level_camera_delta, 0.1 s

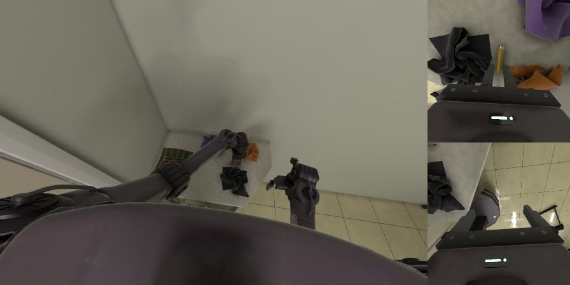R 318 693 176, 0 100 0, 99 0 -15, 110. L 121 750 353, 0 100 0, 18 0 98, 21. Base. Head 9 57. Camera 1597, 0 84 54, 100 0 0

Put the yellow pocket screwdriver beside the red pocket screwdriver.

R500500500500500500500 L500510500500500500500 B500500500
